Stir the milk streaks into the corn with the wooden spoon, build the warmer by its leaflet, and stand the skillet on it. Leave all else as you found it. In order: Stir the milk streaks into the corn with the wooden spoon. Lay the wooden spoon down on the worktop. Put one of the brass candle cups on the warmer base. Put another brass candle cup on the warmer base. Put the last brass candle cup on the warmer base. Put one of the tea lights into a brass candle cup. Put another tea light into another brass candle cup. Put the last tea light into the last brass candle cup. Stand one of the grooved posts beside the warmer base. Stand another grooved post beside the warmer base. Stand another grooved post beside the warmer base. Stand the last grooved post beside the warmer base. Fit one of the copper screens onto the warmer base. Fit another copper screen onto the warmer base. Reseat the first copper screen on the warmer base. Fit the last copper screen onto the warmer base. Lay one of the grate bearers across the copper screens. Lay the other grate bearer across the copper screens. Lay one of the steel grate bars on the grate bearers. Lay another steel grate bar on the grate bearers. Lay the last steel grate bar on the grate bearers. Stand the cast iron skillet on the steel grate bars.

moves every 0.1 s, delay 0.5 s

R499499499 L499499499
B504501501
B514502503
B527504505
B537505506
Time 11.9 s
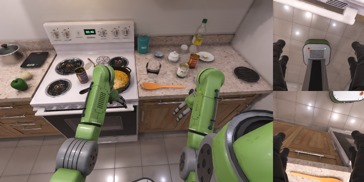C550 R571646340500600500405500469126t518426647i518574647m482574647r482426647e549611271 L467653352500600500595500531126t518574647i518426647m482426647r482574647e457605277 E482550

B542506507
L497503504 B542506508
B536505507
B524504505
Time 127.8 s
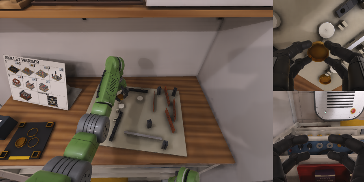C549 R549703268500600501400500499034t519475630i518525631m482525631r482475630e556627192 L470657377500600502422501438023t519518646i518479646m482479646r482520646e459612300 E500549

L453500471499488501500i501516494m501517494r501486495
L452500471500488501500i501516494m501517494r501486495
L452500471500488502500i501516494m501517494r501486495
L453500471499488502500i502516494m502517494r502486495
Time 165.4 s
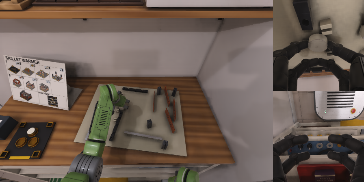C549 R549703268500600501400500499034t519475630i518525631m482525631r482475630e556627192 L479667374516590541407500536030t519521646i518475646m482495639r482505639e457630275 E500549

Re500501500 L490474500500497500500e498489504
L476472500499494500500
L463476500499492500500
L453484500499490500500
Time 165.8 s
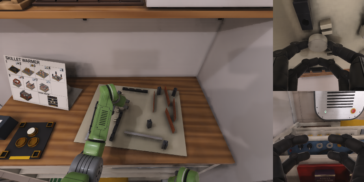C549 R549703268500600501400500499034t519475630i518525631m482525631r482475630e556627192 L479667374516590541407500536030t519521646i518475646m482495640r482505640e457630275 E500549

L447494498498488501500
L446499495498487501500
L446500492499487501500
L447499490499487501500
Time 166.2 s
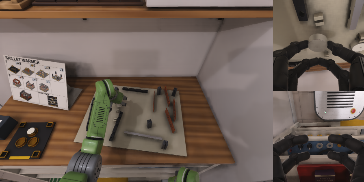C549 R549703268500600501400500499034t519475630i518525631m482525631r482475630e555627192 L471657374513590541405500530030t519521646i518475646m482495640r482505640e455626276 E500549

L448499488499487500500
L449499485499487500500
L449499483498487501500
L450499480498486501500
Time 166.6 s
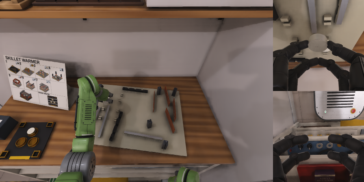C549 R549703268500600501400500499034t519475630i518525631m482525631r482475630e556627192 L449654373506591541401500513030t519521646i518475646m482495640r482505640e450626275 E500549

L451500478499486500500
L452500476499487500500
L453499474498487501500
L455499471498486501500
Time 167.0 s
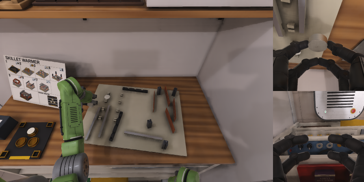C549 R549703268500600501400500499034t519475630i518525631m482525631r482475630e556627192 L426654367498591540400501494030t519521646i518475646m482495640r482505640e444626273 E500549

L457500470498486500500
L458499468499486500500
L459499465499487500500
L461499463498486500500
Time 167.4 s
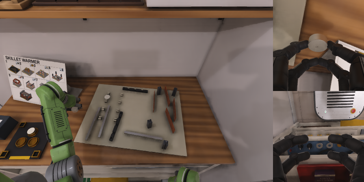C549 R549703268500600501400500499034t519475630i518525631m482525631r482475630e556627192 L404654358491592538403501474030t519521646i518475646m482495640r482505640e440626270 E500549

Re500501500 L463499462498486500500e495496490
L465500460499486500500
L468501459499486500500
L474507463499488500500
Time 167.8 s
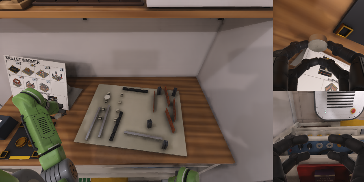C549 R549703268500600501400500499034t519475630i518525631m482525631r482475630e556627192 L385654344484593533411501455030t519521646i518475646m482495640r482505640e436626266 E500549

L481514470499491500500
L489518482499494500500
L495517492499497500500
L499510498
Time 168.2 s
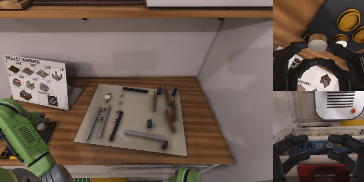C549 R549703268500600501400500499034t519475630i518525631m482525631r482475630e556628192 L369654327478594528422501438030t519521646i518475646m482495640r482505640e434626261 E500549

L501503500
L501500500
hold
hold
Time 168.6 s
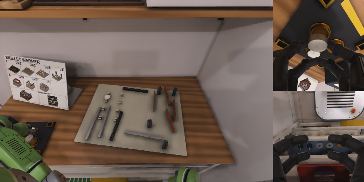C548 R549703268500600501400500499034t519475630i518525631m482525631r482475630e556628193 L361660316476594525430501429030t519521646i518475646m482495640r482505640e435628258 E500549

hold
hold
L502499500
hold
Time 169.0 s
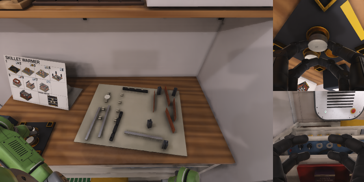C549 R549703268500600501400500499034t519475630i518525631m482525631r482475630e556628192 L361662316476594524430500428030t519521646i518475646m482495640r482505640e435628258 E500549

hold
hold
L500502500499500500500
L500504501
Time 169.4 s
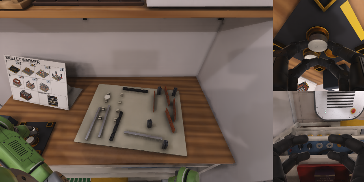C548 R549703268500600501400500499034t519475630i518525631m482525631r482475630e556628192 L361662316476594524430500428030t519521646i518475646m482495640r482505640e435628258 E500549

L501504501
L501503501
L500502501
L499501501501500501500
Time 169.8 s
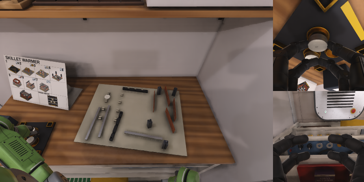C548 R549703268500600501400500499034t519475630i518525631m482525631r482475630e556628192 L361662316476594524430500428030t519521646i518475646m482495640r482505640e435628258 E500549

L501501499504500504500t500465482i501551467m500528481
L502501498507500507500t500472488i500542478m500522486r500478486
L503500498506500506500t500490497i500516495m500508496r500492496
Lt500501500i500500501m500500501r500500501
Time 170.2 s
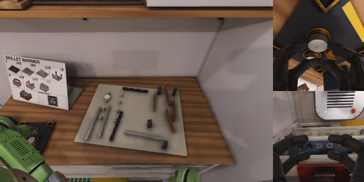C549 R549703268500600501400500499034t519475630i518525631m482525631r482475630e556627192 L361664316476594523430500428030t519521646i518475646m482495640r482505640e435629258 E500549

Li500499500m500499500r500501500
Lt500501500i500498500m500499500r500501500
Lt500501499i500499499m500499499r500501499
Lt500505499i500496499m500492501r500508501
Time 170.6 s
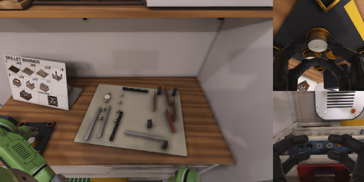C548 R549703268500600501400500499034t519475630i518525631m482525631r482475630e556628192 L361664316470591529430500428031t519522646i518475646m482495640r482505640e440632254 E500549

Lt500510500i500492500m500482504r500518504
Lt500508501i500494500m500480505r500519505
Lt500503501i500498500m500484504r500515504
Lt500499500i500502500m500491502r500509502
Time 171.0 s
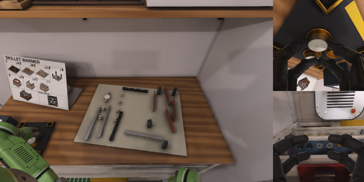C548 R549703268500600501400500499034t519475630i518525631m482525631r482475630e556628192 L362664316469590530430500428036t519524646i518472647m482493641r482507641e440632254 E500549

Lm500495501r500505501
hold
Lr500502500
hold
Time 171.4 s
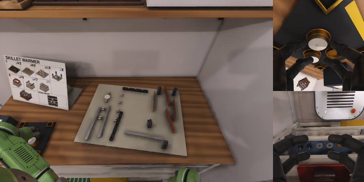C548 R549703268500600501400500499034t519475630i518525631m482525631r482475630e556628192 L361664316469590530430500428051t519533646i518466647m482476645r482524645e440632254 E500549

L500498500t500498500i500503500m500503500r500497500
L501489501t500496500i500505500m500505500r500495500
L504481503500501500500i500505500
L513482510499504499500t500496500i500504500r500497500
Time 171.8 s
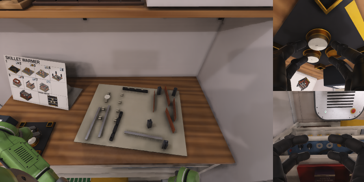C548 R549703268500600501400500499034t519475630i518525631m482525631r482475630e556628192 L362664316469590530430500428048t519532646i518468647m482469646r482530647e440632254 E500549

L523488517497507498500t500492498i500512497m500512497r500488497
L532493526496510497500t500499500i500501500m500501500r500499500
L539497532495511496500t500495499i500509498m500509498r500491498
L541499534495512496500t500502501i500495501m500495501r500505501
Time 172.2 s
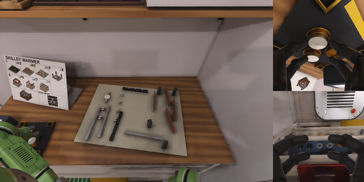C548 R549703268500600501400500499034t519475630i518525631m482525631r482475630e556627192 L362661317469590530430500429042t519529646i518471647m482472646r482528646e439631255 E500549

L542500534495512496500i500496501
L542500534495513496500
L542499534495513496500m500497501r500503501
L542499534495512497500
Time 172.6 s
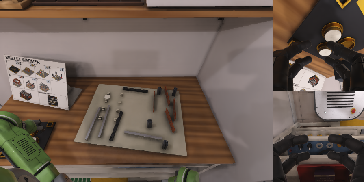C548 R549703268500600501400500499034t519475630i518525631m482525631r482475630e556628193 L373657326475592529422499437030t519524645i518478646m482479645r482522645e439628259 E500549

L542499534495512497500
L542499533495513497500
L542499533495513497500
L542499534495512498500
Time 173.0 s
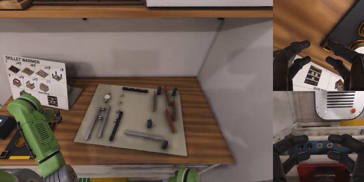C549 R549703268500600501400500499034t519475630i518525631m482525631r482475630e556628192 L391657340485596525412499452034t519525646i518475646m482475646r482525646e439625266 E500549

L541499534495512498500
L542499534495513498500
L542499533495512498500
L542499533495512499500
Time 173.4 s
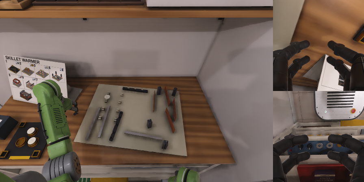C549 R549703268500600501400500499034t519475630i518525631m482525631r482475630e556627192 L409657355493598519405499470034t519525646i518475647m482474647r482526647e441621277 E500549

L541500533495512499500
L540502532496512499500
L537504529496511500500
L527507522498508500500
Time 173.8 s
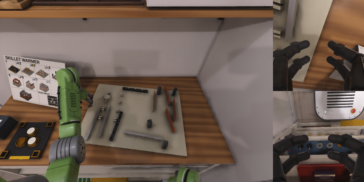C549 R549703268500600501400500499034t519475630i518525631m482525631r482475630e556627192 L428657370498599511401499488034t519525646i518475647m482474647r482526647e444614292 E500549

L516509513499505500500
L507507505
hold
hold
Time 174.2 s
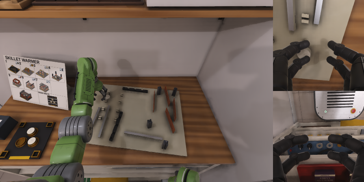C549 R549703268500600501400500499034t519475630i518525631m482525631r482475630e556627192 L445658384500600502400500506034t519525646i518475647m482474647r482526647e450605308 E500549

hold
hold
hold
L499500499
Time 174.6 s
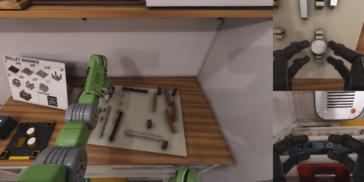C549 R549703268500600501400500499034t519475630i518525631m482525631r482475630e556627191 L452661389499600499401499512034t519525646i518475647m482474647r482526647e452602312 E500549

L499500499
hold
hold
L500505499
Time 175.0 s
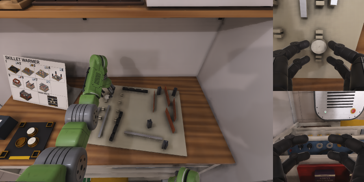C549 R549703268500600501400500499034t519475630i518525631m482525631r482475630e556627192 L452661389499600500401499512034t519525646i518475647m482474647r482526647e452602312 E500549

L500511498501500499500
L500514498
L500512499
L500508499
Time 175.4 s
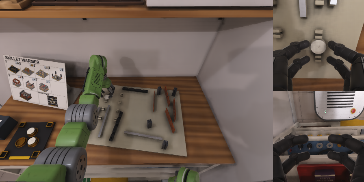C549 R549703268500600501400500499034t519475630i518525631m482525631r482475630e556627192 L451661389499600500401499512034t519525646i518475647m482474647r482526647e452602312 E500549

L500504499
hold
hold
Lt500498500i500503500m500503500r500497500
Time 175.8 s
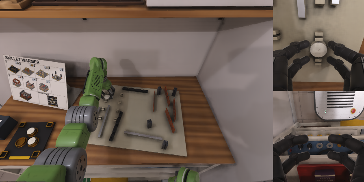C549 R549703268500600501400500499034t519475630i518525631m482525631r482475630e556627192 L451666389500600500401500512034t519525646i518475647m482474647r482526647e452605311 E500549

Lt500496500i500505500m500505500r500495500
Lm500505500r500495500
Lt500496500i500505500m500505500r500495500
Lt500496500i500505500m500505500r500495500
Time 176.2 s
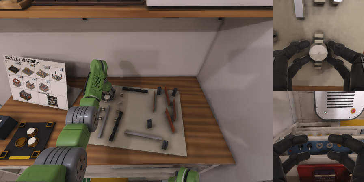C549 R549703268500600501400500499034t519475630i518525631m482525631r482475630e556627192 L451668389500600501401500512034t519525646i518475647m482474647r482526647e452605311 E500549

Lt500496501i500505500m500505500r500495500
Lt500496501i500505500m500505500r500495500
Lt500501500i500500499m500502500r500499500
Lt500496498i500507497m500506497r500493497
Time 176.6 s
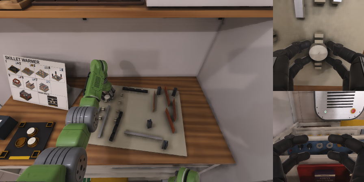C549 R549703268500600501400500499034t519475630i518525631m482525631r482475630e556627192 L451668389500600501401500512026t519521646i518479646m482479647r482521647e452605311 E500549

Lt500492496i500513495m500512495r500487495
Lt500490496i500514495m500514494r500485494
Lm500512496
Lt499491497i500514495
